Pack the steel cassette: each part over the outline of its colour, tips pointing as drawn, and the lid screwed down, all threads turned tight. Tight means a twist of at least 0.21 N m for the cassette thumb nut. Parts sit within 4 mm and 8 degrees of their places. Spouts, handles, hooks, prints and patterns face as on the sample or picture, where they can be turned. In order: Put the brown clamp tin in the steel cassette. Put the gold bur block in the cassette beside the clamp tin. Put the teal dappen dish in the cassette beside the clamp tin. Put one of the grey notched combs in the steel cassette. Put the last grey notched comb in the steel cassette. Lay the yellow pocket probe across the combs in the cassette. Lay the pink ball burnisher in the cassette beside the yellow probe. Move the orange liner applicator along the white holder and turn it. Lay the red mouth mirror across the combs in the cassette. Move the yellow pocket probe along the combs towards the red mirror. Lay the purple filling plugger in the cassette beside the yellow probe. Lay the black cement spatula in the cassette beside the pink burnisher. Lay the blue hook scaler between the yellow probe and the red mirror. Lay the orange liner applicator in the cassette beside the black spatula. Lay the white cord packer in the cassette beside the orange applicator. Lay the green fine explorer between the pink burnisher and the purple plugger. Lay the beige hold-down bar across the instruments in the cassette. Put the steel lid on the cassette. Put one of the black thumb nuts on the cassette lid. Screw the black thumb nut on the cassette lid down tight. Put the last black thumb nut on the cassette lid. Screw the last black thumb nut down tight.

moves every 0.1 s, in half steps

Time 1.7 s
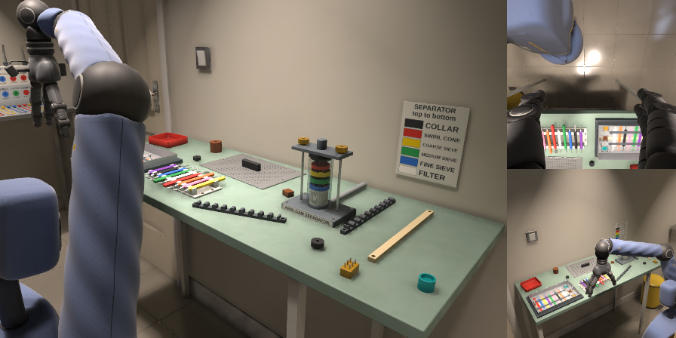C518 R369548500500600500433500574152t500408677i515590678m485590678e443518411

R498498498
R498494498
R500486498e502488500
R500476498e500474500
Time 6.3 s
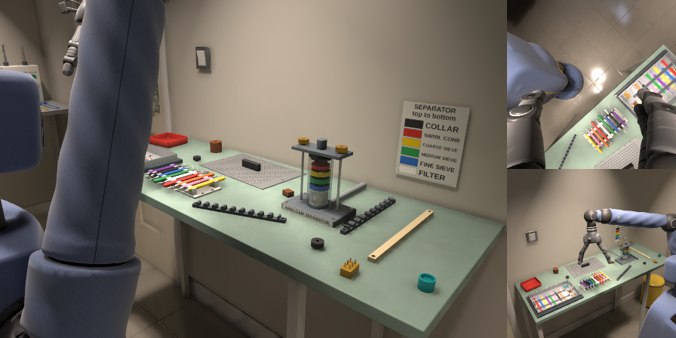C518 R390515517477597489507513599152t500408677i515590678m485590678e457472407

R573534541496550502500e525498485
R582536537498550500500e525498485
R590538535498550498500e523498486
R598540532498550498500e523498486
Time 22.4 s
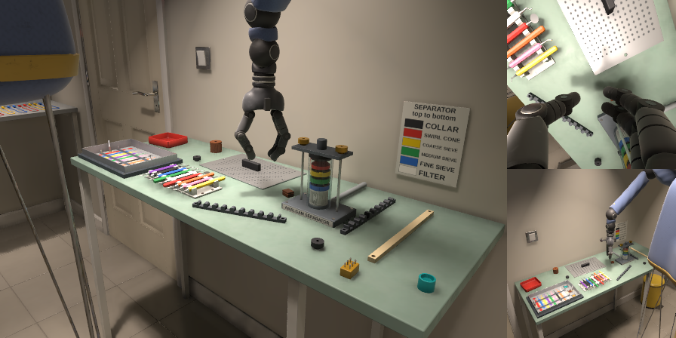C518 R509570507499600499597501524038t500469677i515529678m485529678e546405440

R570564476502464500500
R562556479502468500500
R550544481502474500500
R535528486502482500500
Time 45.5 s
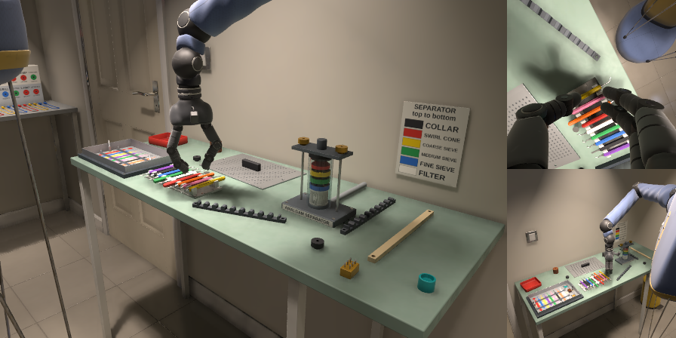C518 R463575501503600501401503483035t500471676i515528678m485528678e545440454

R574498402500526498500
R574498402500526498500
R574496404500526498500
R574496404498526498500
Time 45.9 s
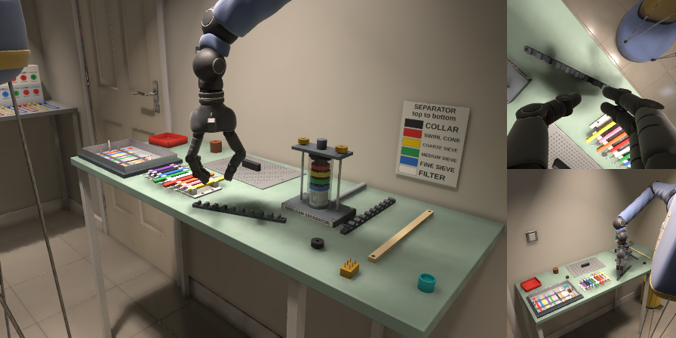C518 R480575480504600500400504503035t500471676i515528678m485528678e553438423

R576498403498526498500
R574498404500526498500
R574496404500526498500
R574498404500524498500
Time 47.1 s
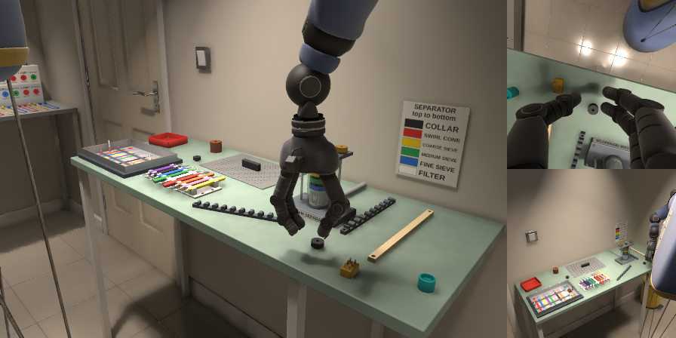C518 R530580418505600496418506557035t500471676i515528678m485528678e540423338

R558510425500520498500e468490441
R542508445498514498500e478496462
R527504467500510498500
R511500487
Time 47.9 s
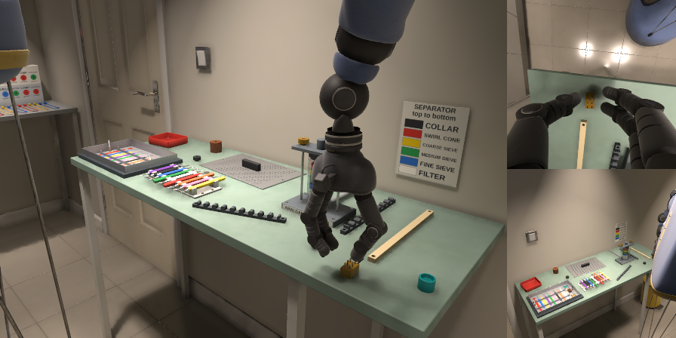C518 R540582405505600495425507566035t500471676i515528678m485528678e534422328

hold
hold
hold
R498498504
R499498506
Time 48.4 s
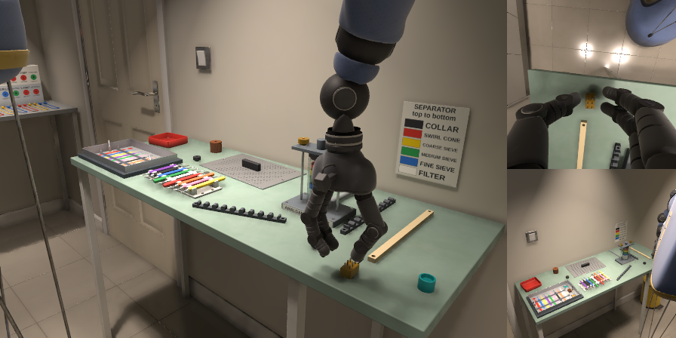C518 R540582405505600495425507566035t500471676i515528678m485528678e534422328

hold
hold
hold
R505506506
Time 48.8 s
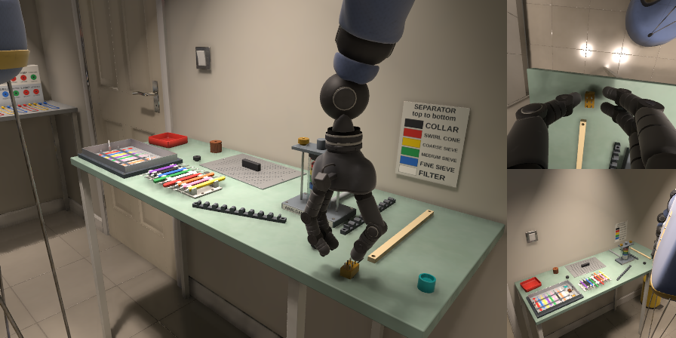C518 R540582405505600495425507566035t500471676i515528678m485528678e535422329

R513516511
R520524516500498500500
R520526518
R513524513e512518523
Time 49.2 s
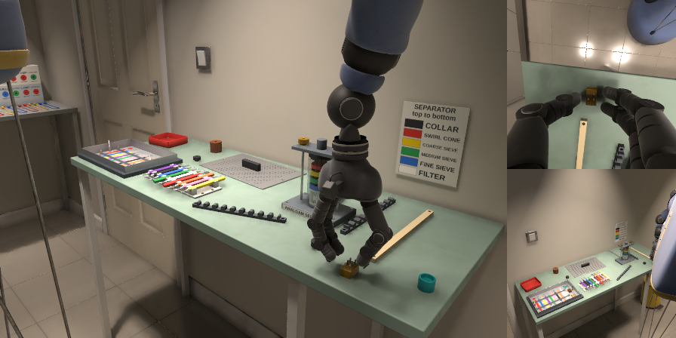C518 R544588409505600495425507566035t500471676i515528678m485528678e538424335

R504520504e508514515
R498514500
R496512500
hold
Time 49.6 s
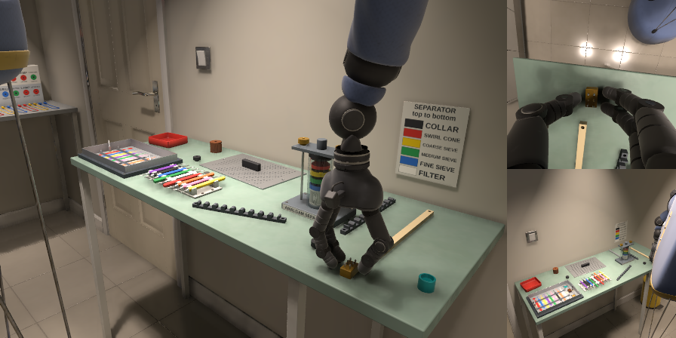C518 R545592409505600495425507566035t500471676i515528678m485528678e540426337

hold
R500498500
R498498500t500504500i500496500m500495500
hold
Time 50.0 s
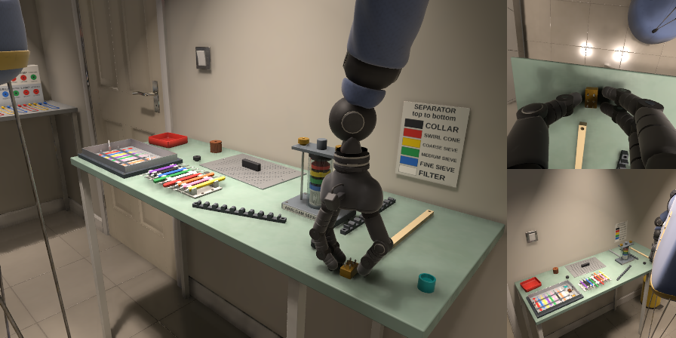C518 R545592409505600495425507566031t500473676i515526678m485525678e540426338

Ri500496500m500495500
Rt500503501i500496500m500495500
Rt500503501i500496500m500495500
Rt500504500i500496500m500495500
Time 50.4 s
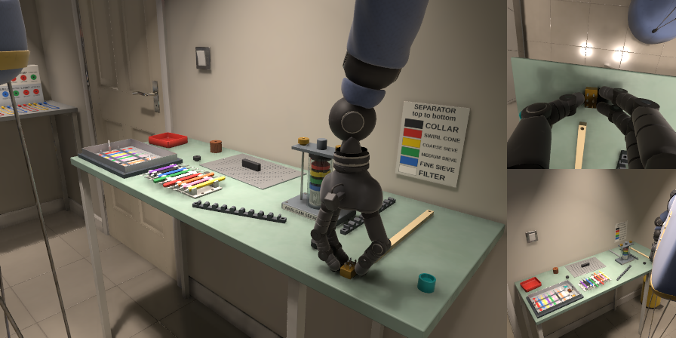C518 R545592409505600495425507566022t500477677i515522678m485520678e540426338

Rt500505500i500496500m500495500
Rt500501500i500496500m500499500
Rt500501500i500499500m500499500
Rt500505498i500497499m500495498
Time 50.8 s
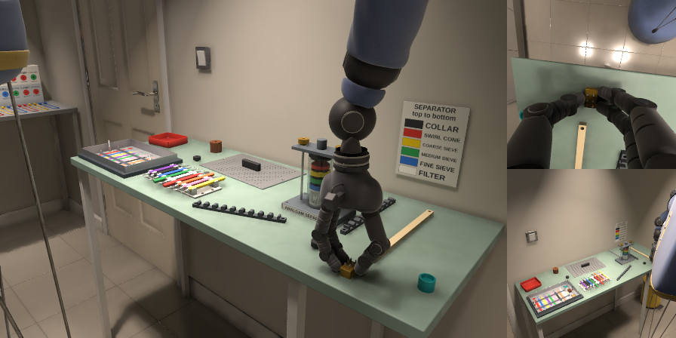C518 R545592409505600495425507566020t500477677i515520678m485519679e540426338

Rt500510496i500495498m500492497
Rt500513495i500492497m500490496
hold
hold
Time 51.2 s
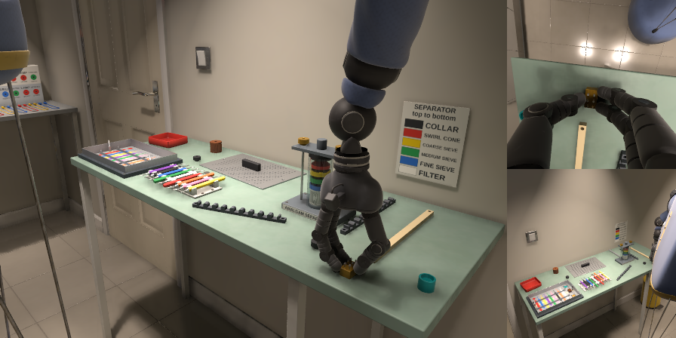C518 R545592409505600495425507566017t500479676i515519678m485518678e540426338

R498486500
R496474502
R491466507
R480464516e497500494
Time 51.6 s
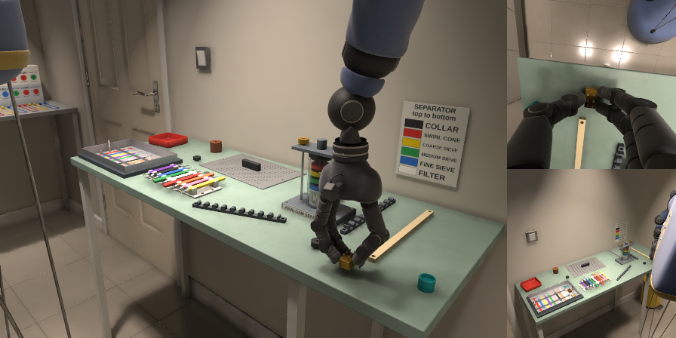C518 R544587410505600495425507566017t500479676i515519678m485518678e539424336

R465454534e502504502
R451444549498500498500e510500519
R438440563e520502536
R427446572496502498500
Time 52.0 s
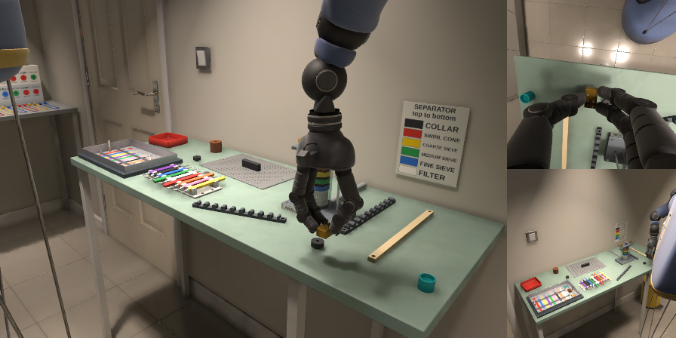C518 R533576421506600495425508566017t500479676i515519678m485518678e540424338

R422460579e537514579
R418476583496500500500e545522600
R416488583494500501500e547526622
R416494583e542522634
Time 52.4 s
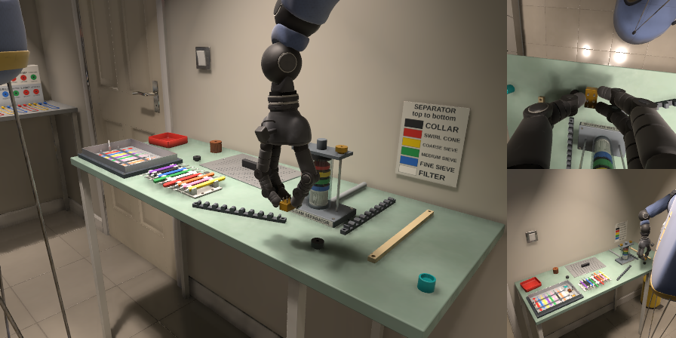C518 R516571439507599492426511566017t500479676i515519678m485518678e548428358

R416500583496502500500
R414500582496502498500
R414496582496500498500e519522655
R414498580496500500500e509520656
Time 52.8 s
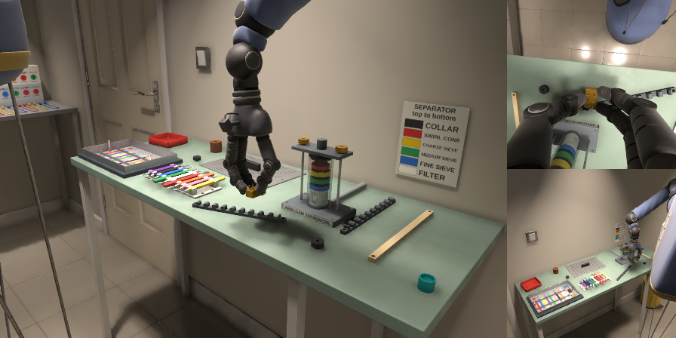C518 R501571454508599489426513566017t500479676i515519678m485518678e555434392

R416498579496500500500e500514655
R416498581e488518652
R416496579496500498500
R416498579
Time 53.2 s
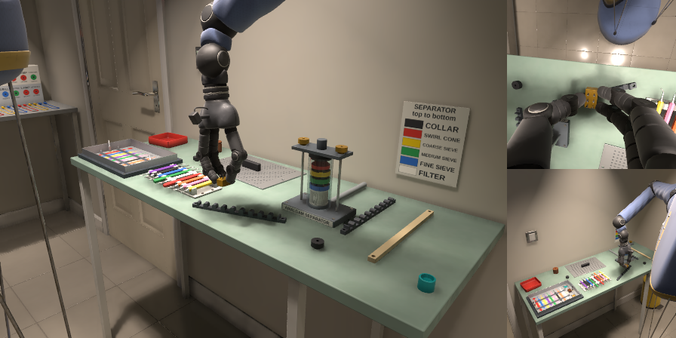C518 R481571474509599486426516566017t500479676i515519678m485518678e553438427

R416498581496502500500
R418498579
R418496579498500498500e451508628
R416496579498500498500
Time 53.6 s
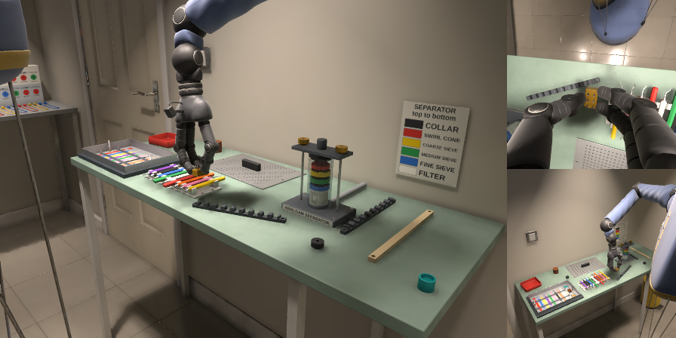C518 R463571492509598484427518566017t500479676i515519678m485518678e543441458

R414498582
R416500581498502500500
R418498581496502500500e429510604
R418496579496500498500e424504603
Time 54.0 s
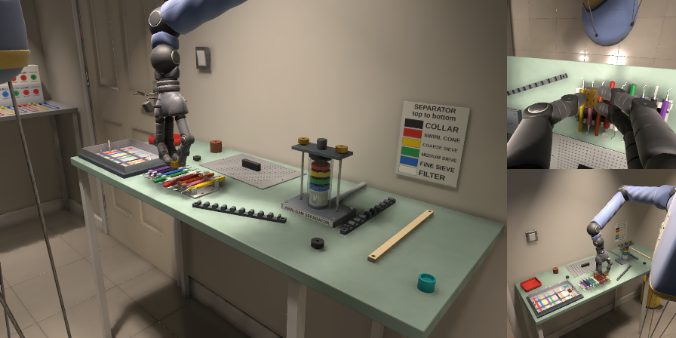C518 R446572510510598481428520566017t500479676i515519678m485518678e528443483

R418496579e416484603
R418498577500500500500e416476595
R418496579500502500500e415488586
R420498579498502500500
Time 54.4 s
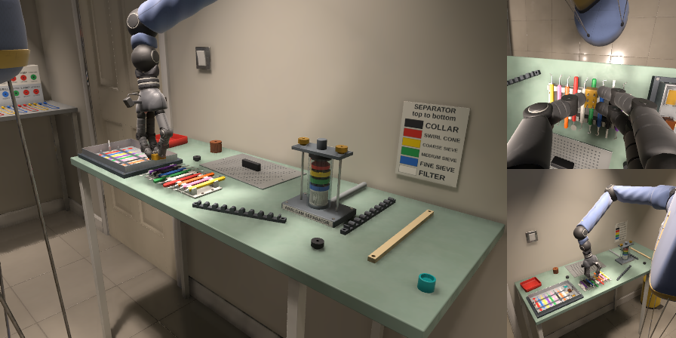C518 R428571527511597479428522566017t500479676i515519678m485518678e509440505

R420500579498500500500e410488576
R422502577498500498500e398474579
R418506579498502498500e388466578
R418514577e391484568
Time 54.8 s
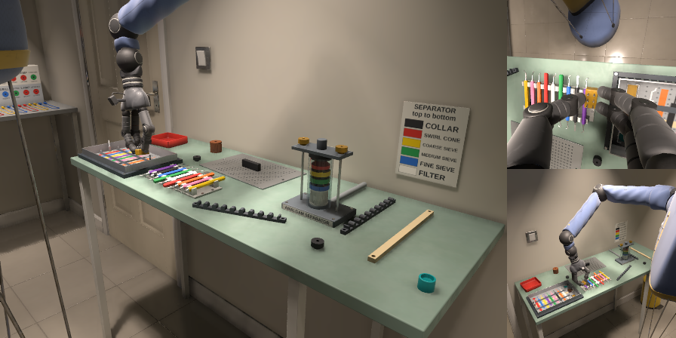C518 R411573545511596476429525566017t500479676i515519678m485518678e487436522

R425520574498500500500e405506550
R434526563e414524541
R451522547500500500500
R467514530
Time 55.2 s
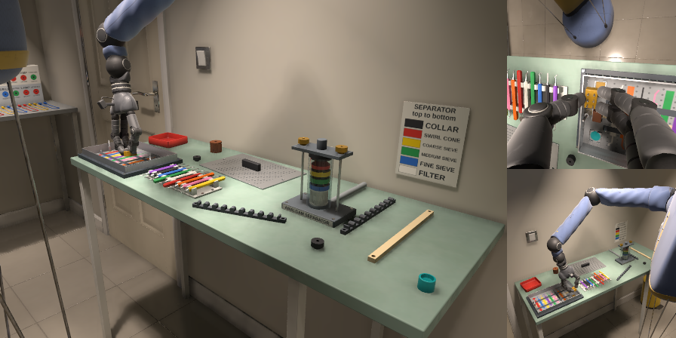C518 R399578556512596474429526566017t500479676i515519678m485518678e468438531

R482504516
hold
hold
hold
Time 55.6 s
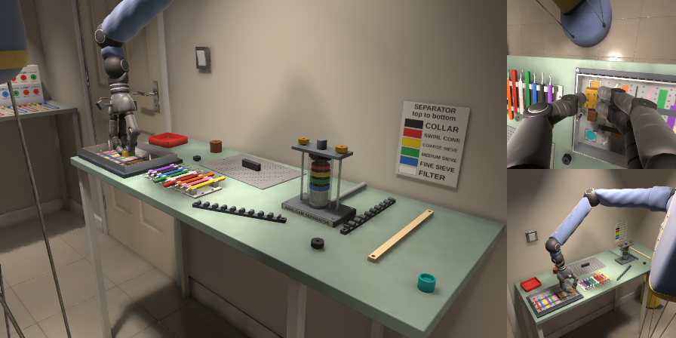C518 R397579559512596475429526566017t500479676i515519678m485518678e466439532

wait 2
R498498496
R497498494
hold
Ri500491497m500491497
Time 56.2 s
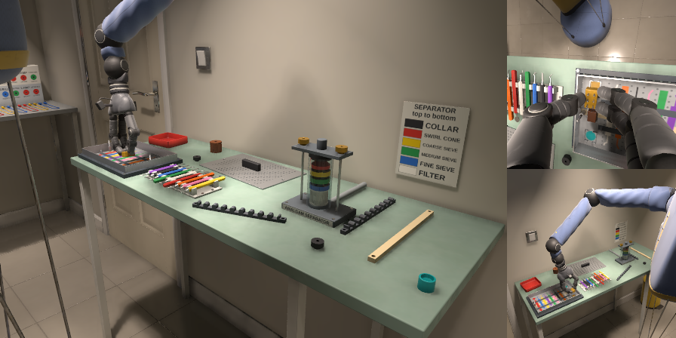C518 R397579558511596475429526566017t500479676i515519678m485518678e466439532

hold
hold
R499510494
R499524492
R501532490500500498500
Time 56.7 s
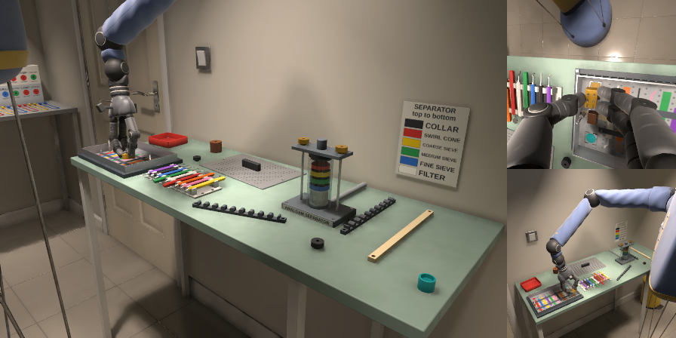C518 R397582558512596475429526566017t500479676i515519678m485518678e466441532

R499532490
R499526494
R500518496
R498514496
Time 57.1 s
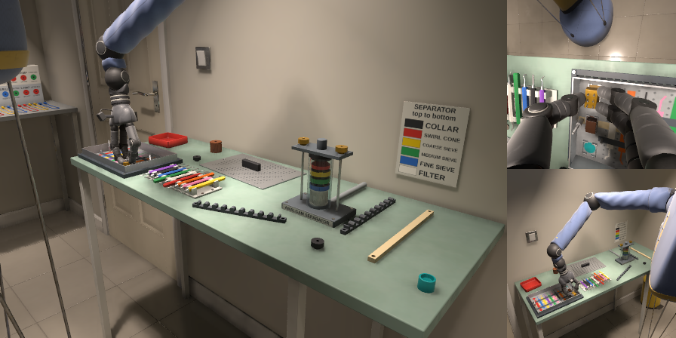C518 R398588557512596475429526566017t500479676i515519678m485518678e465445532

R498512496
R498506498
hold
R498502502
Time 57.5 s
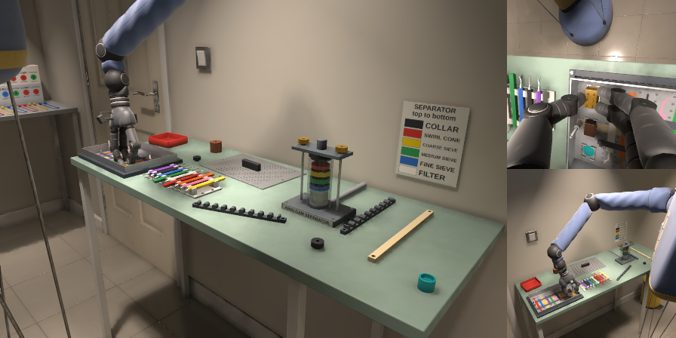C518 R397589556512596475429526566017t500479676i515519678m485517677e464446532

R498502504
R499502506i500492497m500493499
R501502506502502498500
R498504504506502495500e487496505
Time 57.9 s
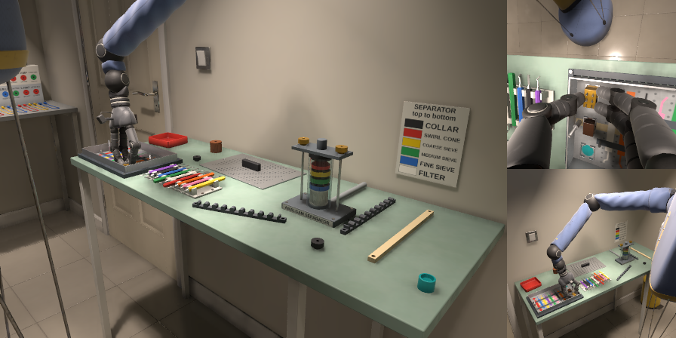C518 R397589557513596475430526566017t500477677i515517677m485516677e464447532

R498506502509500493500
R498506500511500491500i500495498m500495498
R498506498509500491500
R498504500507500493500
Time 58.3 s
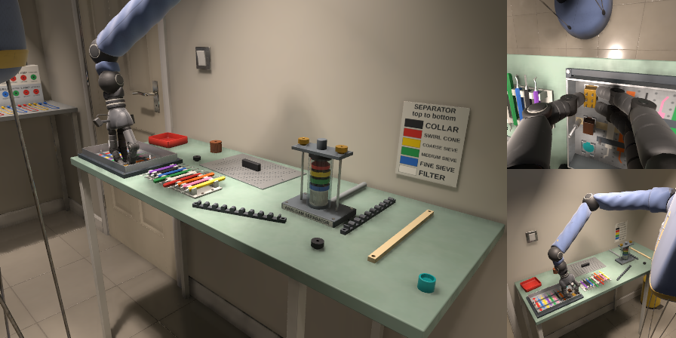C518 R397590557518597481431526568017t500477677i515516676m485516677e461445534

R500502500
hold
hold
Rt500510497i500497499m500495499
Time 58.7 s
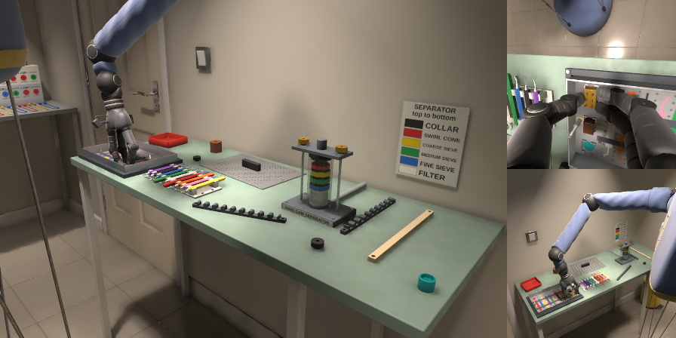C518 R397591557519597483432526568017t500477677i515517676m485517677e460445534

Rt500503499i500499500m500498500
Rt500499500i500501500m500501500
Rt500498500i500502500m500502500
Rt500498500i500504500m500504500
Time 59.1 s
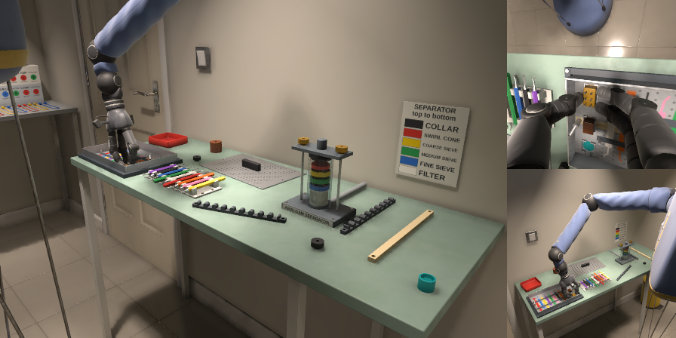C518 R397591557519597483432526568020t500475677i515517676m485517677e460446534

Rt500498499
hold
Rm500504501
R498496500m500505501
R496486500
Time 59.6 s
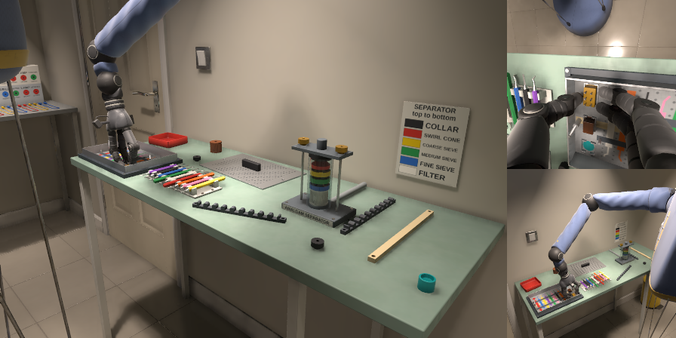C518 R397591557519597483432526568025t500473676i515520676m485520677e460445534

R494474503t500499501m500505501
R494458503t500500501
R500446496t500496500i500506500m500507500
R516444480t500495500i500509501m500507500
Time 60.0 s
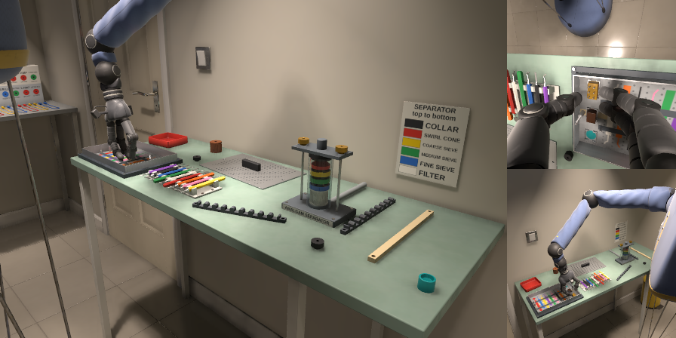C518 R397582557519597483432525568032t500471677i515523676m485526678e462441534

R536452462500498500500i500508501m500506500
R560464441500498502500i500505501e577468470
R579474425500498502500i500503501e594476458
R586484416500498502500e601484449
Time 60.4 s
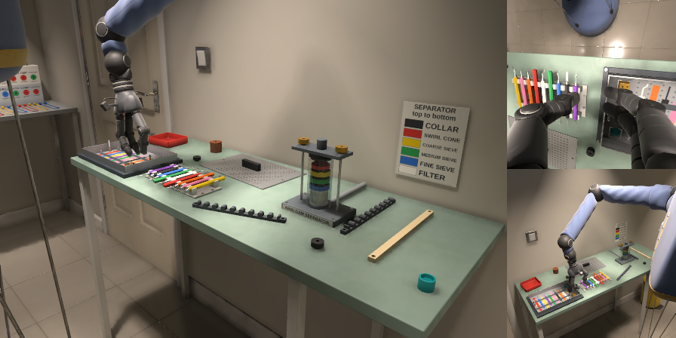C518 R412575544518597484430524567040t500468677i515530678m485531678e478434527

R586490416500498502500e601490443
R584492419502496502500e596492439
R584494417502496502500e597488433
R585498414500498502500e601492425
